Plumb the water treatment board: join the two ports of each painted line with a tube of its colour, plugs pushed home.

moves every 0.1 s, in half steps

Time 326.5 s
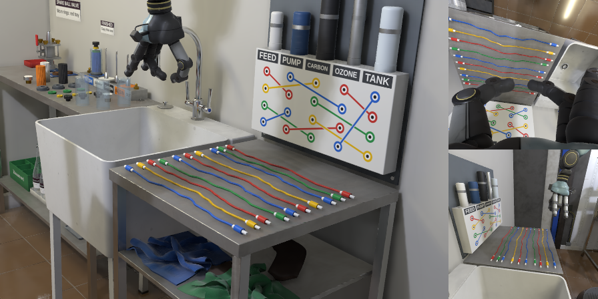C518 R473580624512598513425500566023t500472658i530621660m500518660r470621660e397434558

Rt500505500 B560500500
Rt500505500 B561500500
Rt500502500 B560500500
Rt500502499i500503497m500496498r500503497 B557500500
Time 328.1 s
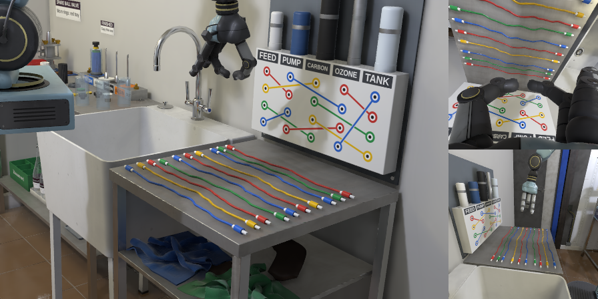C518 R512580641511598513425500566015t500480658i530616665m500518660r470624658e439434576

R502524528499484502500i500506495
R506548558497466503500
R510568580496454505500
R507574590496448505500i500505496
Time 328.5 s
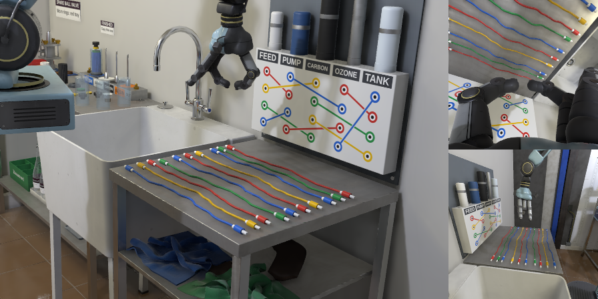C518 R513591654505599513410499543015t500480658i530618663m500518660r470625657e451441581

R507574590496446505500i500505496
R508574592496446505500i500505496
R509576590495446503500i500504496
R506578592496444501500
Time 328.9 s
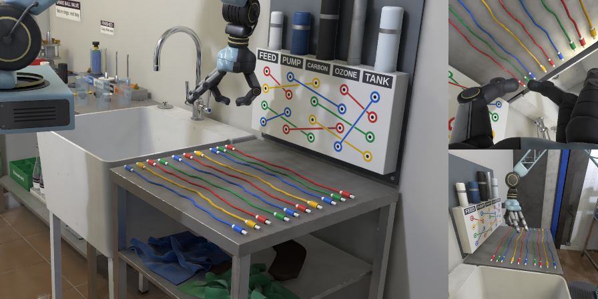C518 R515608674496600509400496502015t500480658i530623659m500518660r470625657e471459593

R508578594496444501500
R509578597494444500500
R508576592494446500500
R505572589494450498500
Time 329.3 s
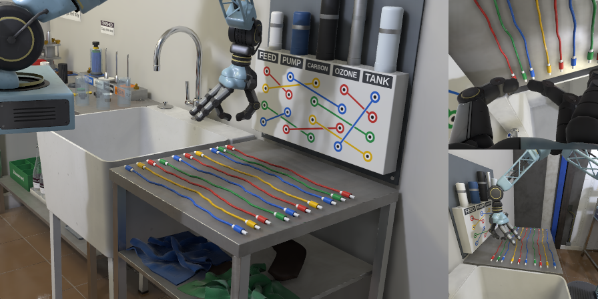C518 R516625695492600501408493461015t500480658i530624657m500518660r470625657e484481609

R506562577496456499500
R505548560499464498500
R503526532499480498500
R499506510
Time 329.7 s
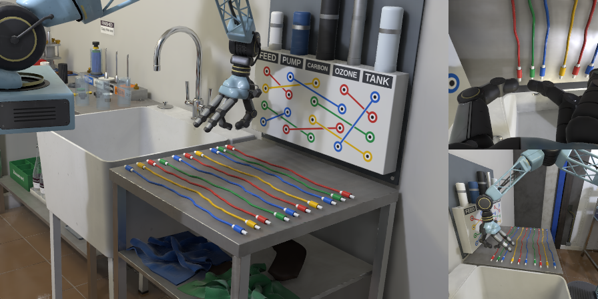C518 R517633706493600496419492442015t500480658i530624657m500518660r470625657e487497621

hold
R501500498
hold
hold
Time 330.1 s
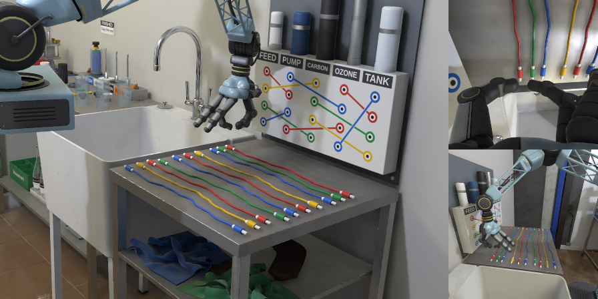C518 R517633705493600497419493442015t500480658i530624657m500518660r470625657e487497621

R502520499502494501500
R504542499502486501500
R507558498500484500500
R506558500500484500500
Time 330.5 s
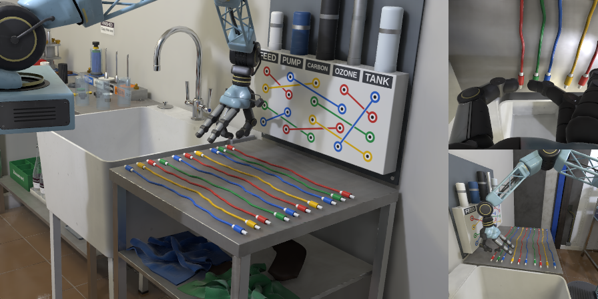C518 R518643705493600496425492435015t500480658i530624657m500518660r470625657e489503622

R504552499500490500500
R502542499500496500500
R500534500
R500526500
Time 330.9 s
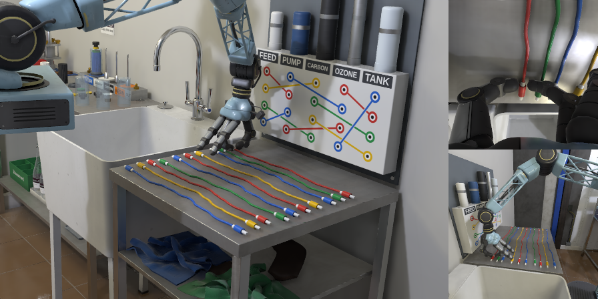C518 R519652705493600496427492432015t500480658i530624657m500518660r470625657e491510624

R500514500
hold
R499506498
Rt500499501
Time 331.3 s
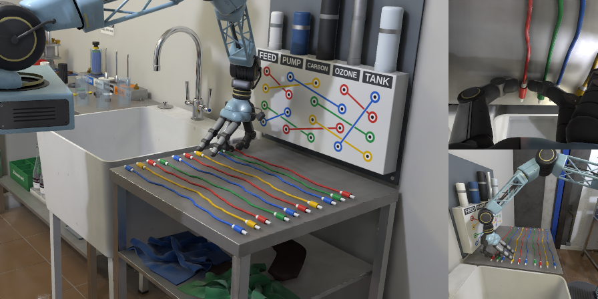C518 R519652705493600496427492432014t500480657i530624657m500517660r470625657e491511624

R499506498500500500500t500500501m500499500
Rt500504501m500496501
R497506497
Rt500504501m500496501
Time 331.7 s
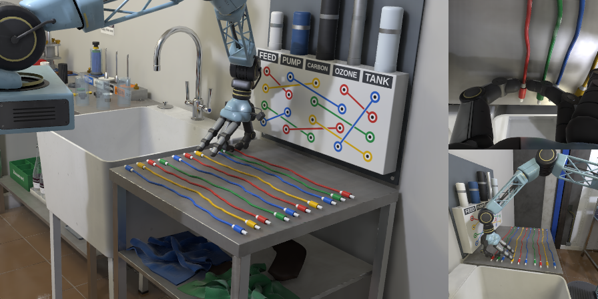C518 R519652705493600496427492432008t500483657i530624657m500515660r470625657e491511624

Rt500503501m500495500
Rt500499500m500500499
R498506499t500506496i500497503m500488493r500498502
R498500499t500513491i500493506m500477484r500495505
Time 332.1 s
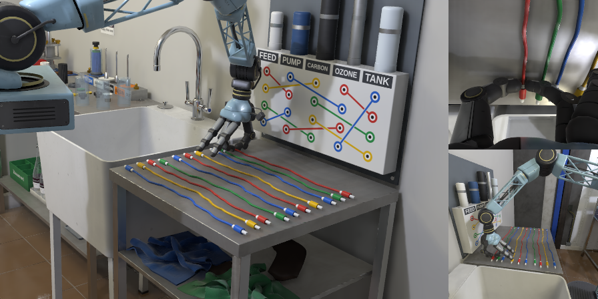C518 R519652705492600496427492432003t500485657i530623658m500511658r470624658e491511624

R498490499t500519487i500493506m500470478r500491508
R499478502t500518488i500492506m500472480r500491507
R500468500t500518488i500492506m500472480r500492506
R500458500t500515491i500492506m500475483r500492506
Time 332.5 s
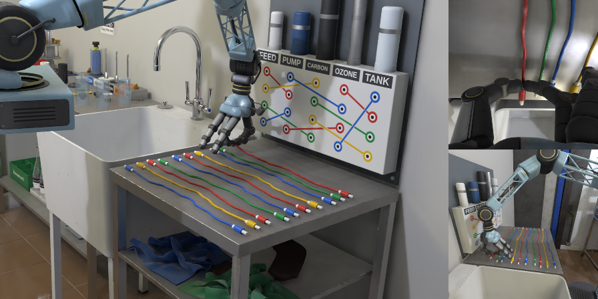C518 R519647705493600496427492432000t500487656i530614666m500510658r470614666e491508623

R500454500t500513493i500492505m500479487r500492505
R500468500t500510495i500492505m500483490r500492505
Rt500509496i500492505m500485492r500492505
Ri500492505r500492505
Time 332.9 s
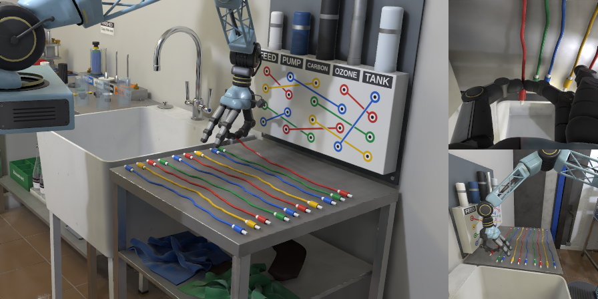C518 R519642705493600496427492432000t500487657i530604672m500510659r470605672e490504622

Ri500492505r500493504
R501496498i500495503r500497502
R505480489501500502500
R513458479503502503500t500510495i500500499
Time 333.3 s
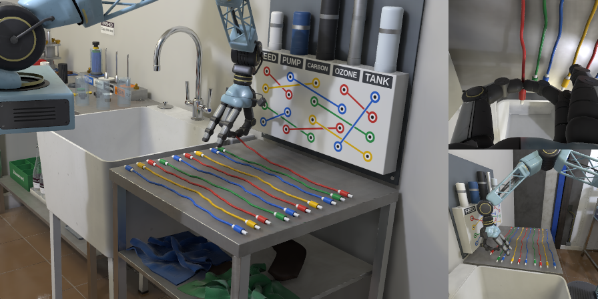C518 R519639704492600497427492432000t500487657i530598675m500510660r470601675e490503620

R523432465505504506500r500501499
R526416456506506508500i500500499m500484491r500502499e503444440
R532402449506506508500t500512493i500497501m500481488r500501499e502440430
R535392446506506508500t500514491m500478485
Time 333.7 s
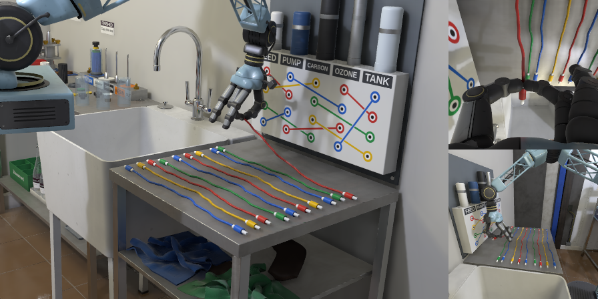C518 R525620694488599502425492435000t500487658i530597675m500510660r470602674e491491607

R536388442508508509500t500516489m500475482
R535388439507510511500t500518488m500472479r500498501
R531390438505512510500t500520486m500469476
R531390438506512508500m500468475r500497501
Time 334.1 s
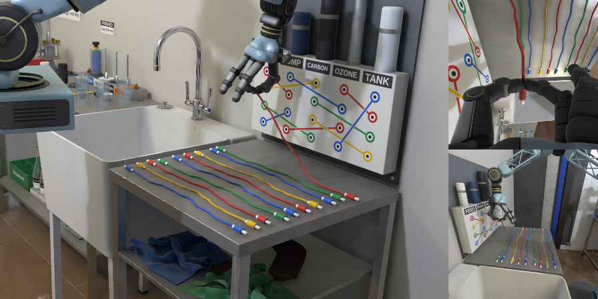C518 R532598683483598508421491440000t500488658i530595676m500510660r470600674e489478590

R530390436505516506500
R528390433505518506500t500520486
R526392433505520506500r500497501
R524392432503522505500
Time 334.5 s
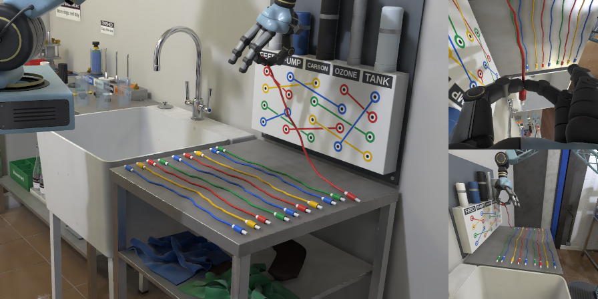C518 R538571666481597515413490452000t500488658i530595676m500510660r470597675e483466574

R523394430501526502500
R519394429501528502500
R515396423501530502500
R508400417501534502500
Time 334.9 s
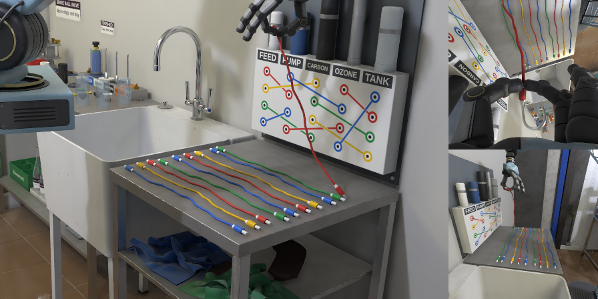C518 R542548650484596521404490473000t500488658i530595676m500510660r470595676e472454563

R497408412502538501500
R486414406500542500500
R474428405498546501500
R465442406498546501500
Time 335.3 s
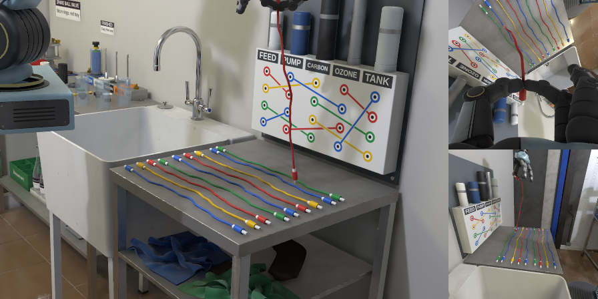C518 R538531630492596525401490506000t500488658i530595676m500510660r470595676e451439554

R456460408495548503500
R450476410495552503500
R450500423493554504500
R463548456490550505500
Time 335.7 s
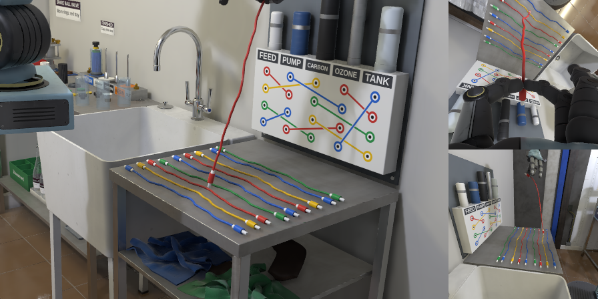C518 R528528612500597523411490545000t500488658i530595676m500510660r470595676e427429554

R482594497490540505500
R500614534492526506500
R509614555493514504500
R510610565494508505500
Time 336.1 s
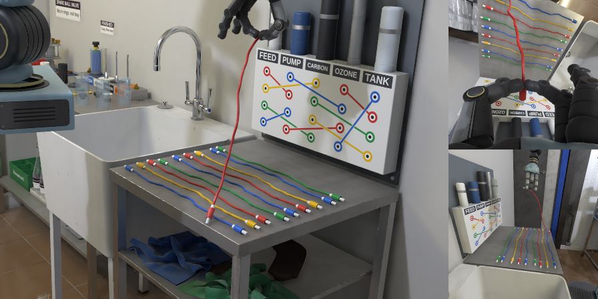C518 R528552619500598518421489561000t500488658i530595676m500510660r470595676e435432556

R510608572495508503500
R511608574496508501500
R511606576498506501500
R510606578498504501500
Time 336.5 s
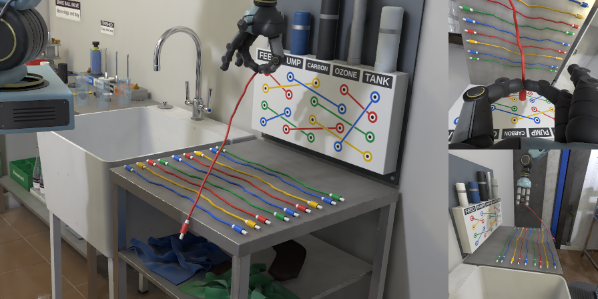C518 R530576635498599515426489566000t500488658i530595676m500510660r470595676e455441563

R510604578498504501500
R510604580498504501500
R510602580498504501500
R511602581498504501500
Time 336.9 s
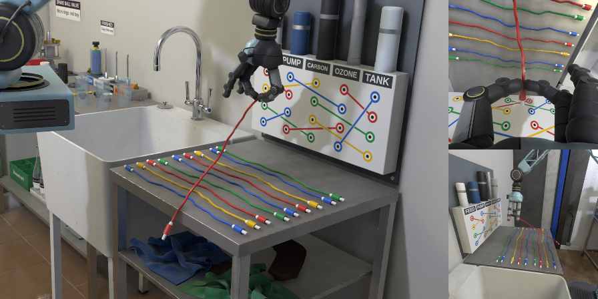C518 R532599652496599512428489569000t500488658i530595676m500510660r470595676e472455577

R513600583498506501500
R516598586499506502500
R519592591499506502500
R528576596502506501500
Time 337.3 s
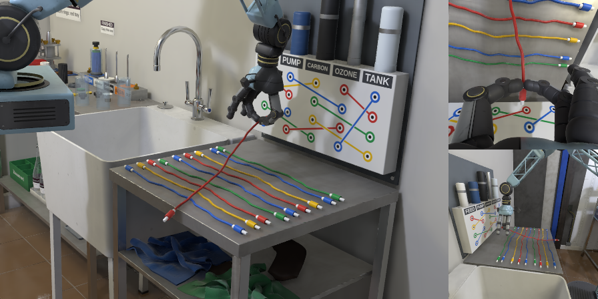C518 R536620671494599511432488573000t500488658i530595676m500510660r470595676e484473594

R535560600504506499500
R539548585504504499500
R541538564504502499500
R539530545
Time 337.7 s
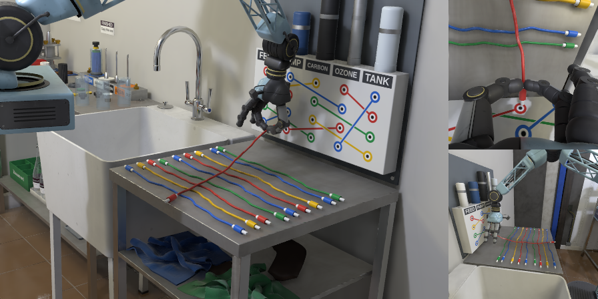C518 R544630688494599513435486575000t500488658i530595676m500510660r470595676e491490606

R531524530
R516514515t500519486i500499501m500469476r500498501
Rt500518488i500498501m500471479
Rt500514491i500494502m500476484r500494502
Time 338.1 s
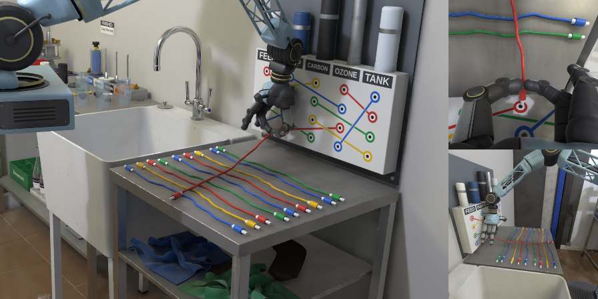C518 R547632691494599514435486574000t500488658i530594677m500510660r470594677e493496609

Rt500511493m500481488r500494502
Rt500510493i500498501m500482489r500498501
R506502502i500502500r500502500
R513504504
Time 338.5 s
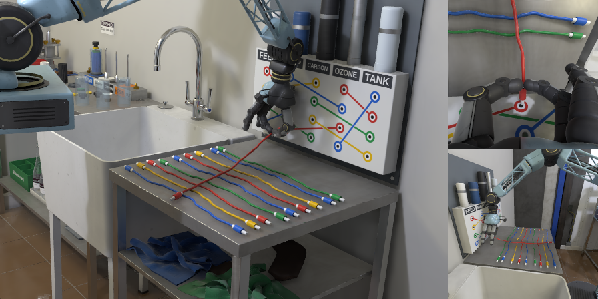C518 R548632691495599514435486574000t500487658i530592678m500510661r470592678e493496609

R515506506i500502499r500502499
R510506509
R508506509
R506506508
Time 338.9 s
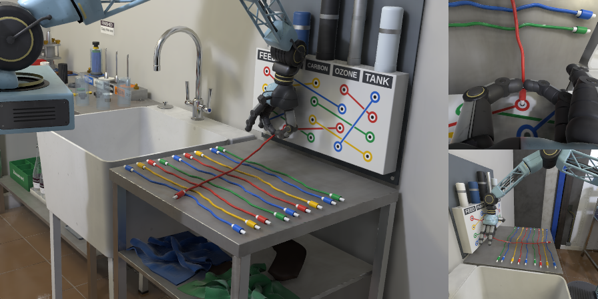C518 R551634692494599514435486574000t500487658i530593677m500510661r470593677e494499610

R507496506
R505480504
R504480501t500511493i500501499r500501499
Rt500513492m500479486
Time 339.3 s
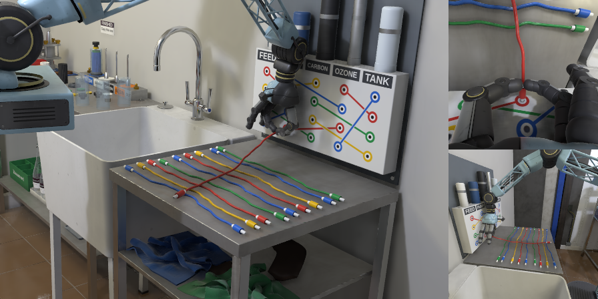C518 R551632693494599514435486574000t500487659i530593677m500510661r470593677e494499610

R503496503t500516490m500475483
Rt500518488i500501500m500472480r500501500
Rt500520486m500469476
R501492502t500522483m500466472
R501486504501502498500
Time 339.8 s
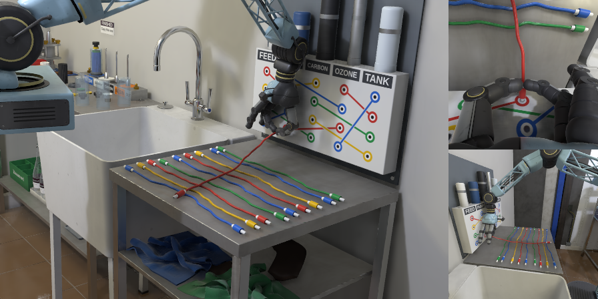C518 R551632693494599514435486574000t500487659i530595676m500510661r470595676e493498610

R502484509504500495500t500523483
R505486512507496492500
R509488511512492489500
R512492510514488488500
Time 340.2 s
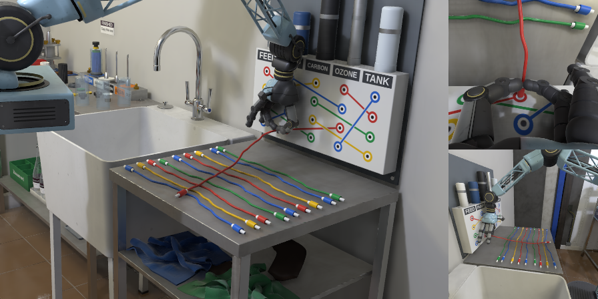C518 R551630694498598517432486572000t500487660i530595676m500509661r470595676e493496609

R516490511512490489500
R517490513507494492500
R514488515
R513488512
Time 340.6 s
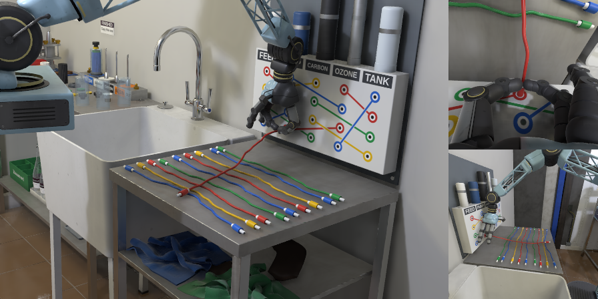C518 R553631695501598521428486568000t500487660i530595676m500509661r470595676e493495607

R513490512
R512494514
R509494511502500499500
R505494506500500500500
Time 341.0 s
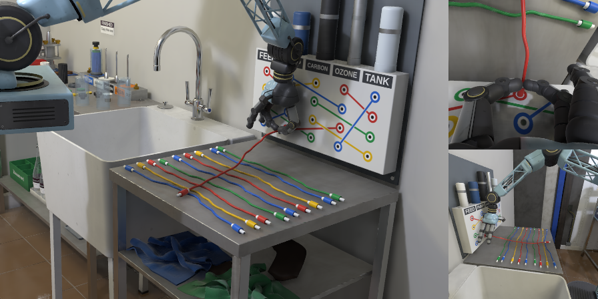C518 R553631695501598522429486569000t500487660i530595676m500509661r470595676e494496607

R501494502498504501500
R500496500494508505500
R498498499494506505500
R499498498
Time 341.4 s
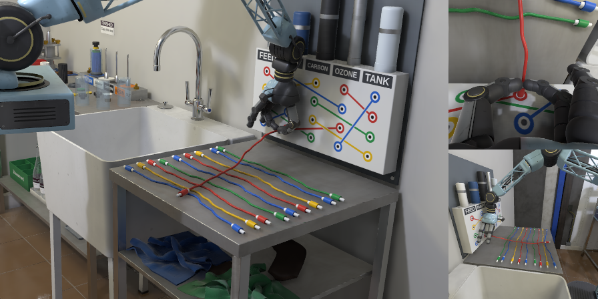C518 R552631695499598518432486572000t500487660i530595676m500510661r470595676e493496609

hold
hold
hold
Rt500523483i500502499m500467474r500502499
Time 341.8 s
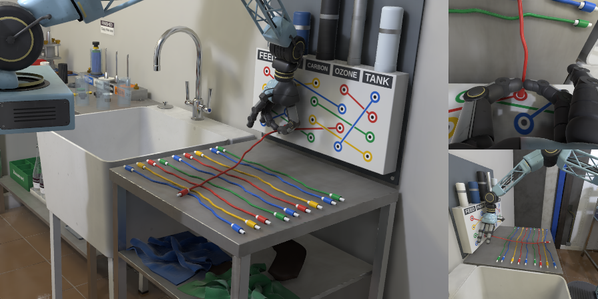C518 R552631695499598518432486572000t500487660i530595676m500510661r470595676e493496609

Rt500513489i500512494m500479484r500512494
Rt500500495i500520488m500498495r500520488
Rt500493498i500525484m500508499r500525484
Rt500493498i500519487m500510499r500519487
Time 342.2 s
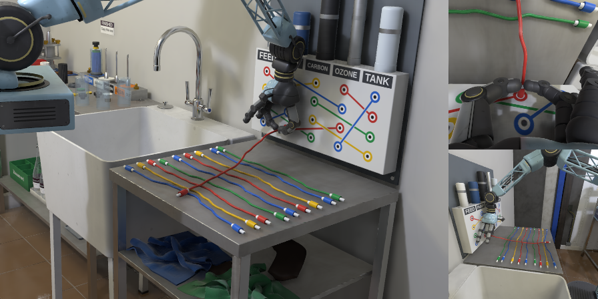C518 R552631695499598518432486572005t500484658i530617663m500512659r470617663e493496609

Rt500493500i500512491m500510501r500512491
Rt500497500m500504500
hold
Ri500501499m500499500r500501499
R497500497
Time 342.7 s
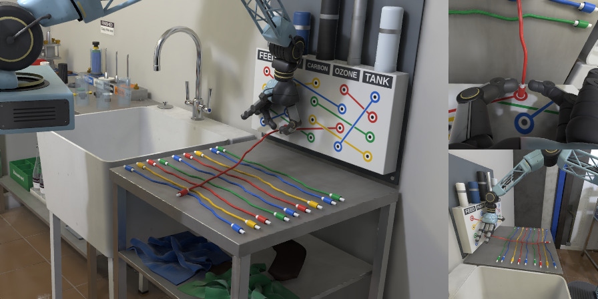C518 R552630694499598518432486572016t500479658i530623658m500519660r470623658e493496609

R492498493
R485494487i500502498r500502498
R475482478
R464464468
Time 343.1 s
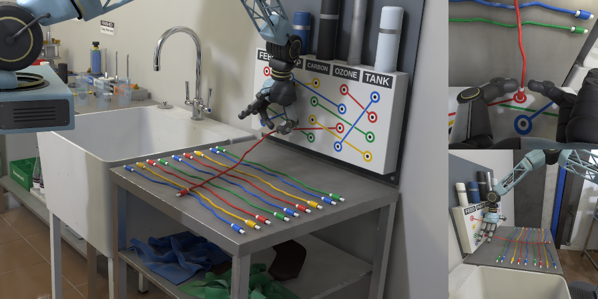C518 R549629692499598518432486572016t500479658i530623659m500518660r470623659e492492607

R448452457498500501500
R430456442496500501500
R416468433494498500500
R406482430492492500500e449426483
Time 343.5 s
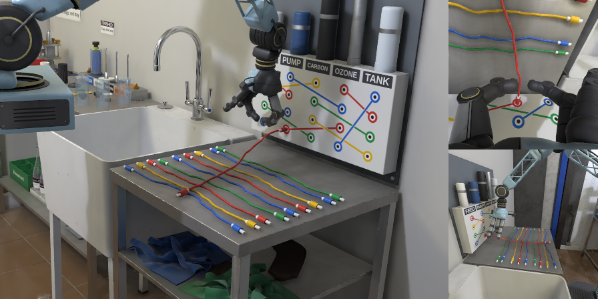C518 R537621682500599517432488572016t500479658i530623659m500518660r470623659e483475600

R400494435490480499500
R394506443492466500500
R392512449493456502500
R390514455495448503500
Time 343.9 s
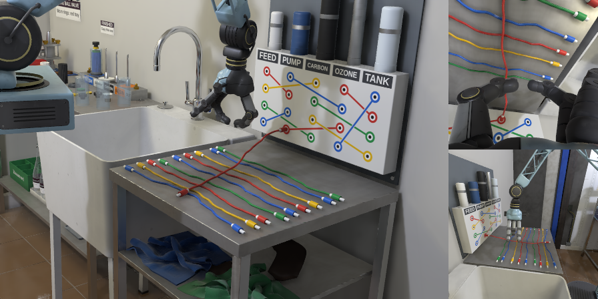C518 R512621667498599511417493555016t500479658i530623659m500518660r470623659e475463596

R389518461496442501500
R386520462496438501500
R387520464496436501500
R387522464497436503500
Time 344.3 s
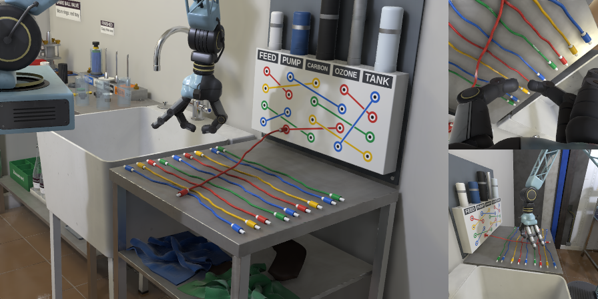C518 R487625658495600506401494512016t500479658i530623659m500518660r470623659e471459594

R387522466497434503500
R387522466498434501500
R389522467498434499500
R391520468496436499500
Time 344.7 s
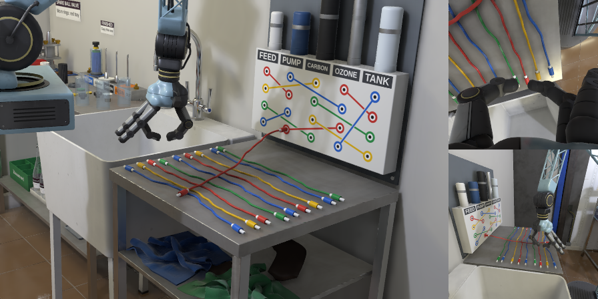C518 R462630651493600501408494462016t500479658i530623659m500518660r470623659e467457599

R401518468496442501500
R416516473498452501500
R441512480500466500500
R471506491500484500500
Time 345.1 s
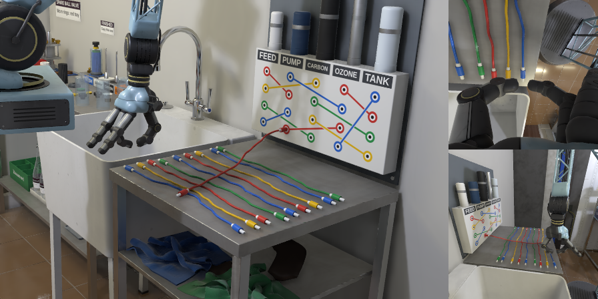C518 R444633645494600497428494431016t500479658i530623659m500518660r470623659e459456609

hold
R502500499
hold
R500506500500506500500
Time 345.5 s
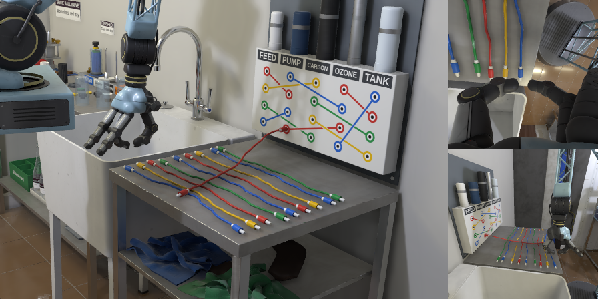C518 R443634645494600497429494430016t500479658i530623659m500518660r470623659e459456609

R502522501501522498500
R504536499501534498500
R502538499501534496500
R503536497501532496500
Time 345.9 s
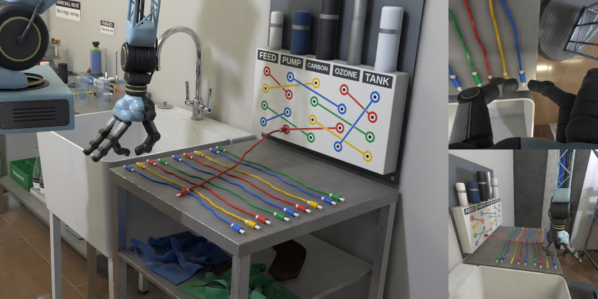C518 R444640644495600499416495446016t500479658i530623659m500518660r470623659e454459620

R502534499501530496500
R504536499501522496500
R502538501501512498500
R500536500499506498500
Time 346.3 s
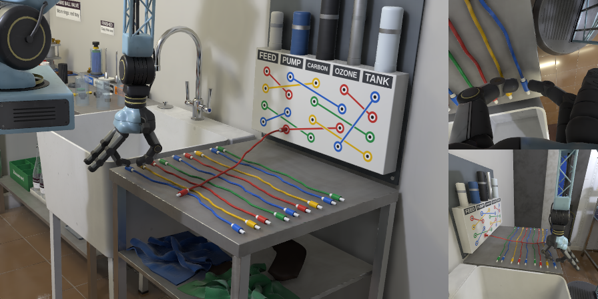C518 R444648645496600501408497461016t500479658i530623659m500518660r470623659e444464636

R501530498e466530552
R500516500e478518533
R500506500e489506516
Re496504505
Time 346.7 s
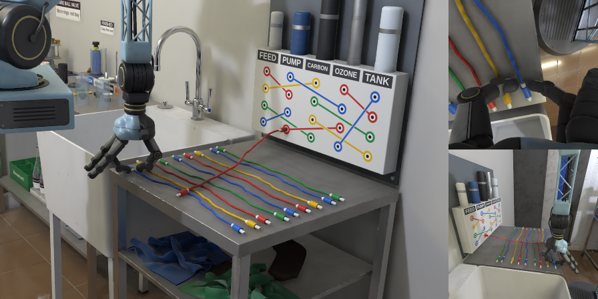C518 R444652644498600500407498462016t500480657i530623659m500518660r470623659e439468644

hold
Rt500500501
hold
Rt500503501i500502498m500497500r500502498
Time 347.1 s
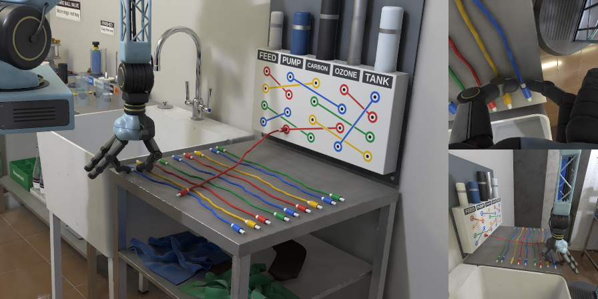C518 R445652644498600500407498462015t500480658i530623659m500518660r470623659e438468644

R499502502t500505500m500495500
R499502504t500505500
Rt500504500m500495500
Rt500502499m500495498
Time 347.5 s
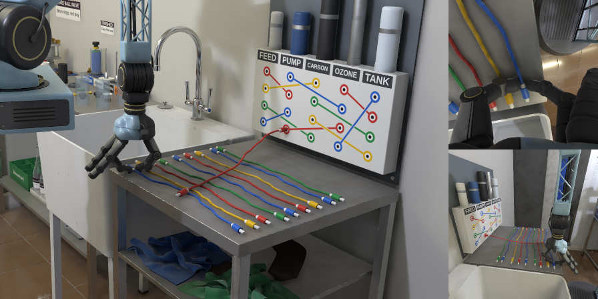C518 R445652645498600500407498462008t500483658i530622660m500515660r470622660e438468644

Rt500510494i500499500m500482489r500499500
R500500500t500518489i500496503m500472480r500496503
R500494500t500520487i500493506m500471478r500493506
R500484500t500518489i500494504m500474481r500494504
